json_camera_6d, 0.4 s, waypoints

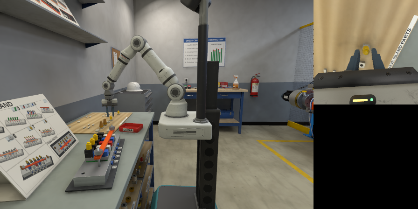R -350 80 1253, 2 98 18, 97 -6 24, 28. Base. Camera 347, -2 -98 -18
{"arm": {"position": [-0.350, 0.080, 1.253], "rotation": [-0.246, -0.168, 0.955, 0.969, -0.064, 0.238], "gripper": 0.028}, "base": [0.000, 0.000, 0.000]}

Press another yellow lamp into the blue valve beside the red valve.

{"arm": {"position": [-0.349, 0.099, 1.256], "rotation": [-0.245, -0.169, 0.955, 0.969, -0.062, 0.238], "gripper": 0.028}, "base": [0.000, 0.000, 0.000]}
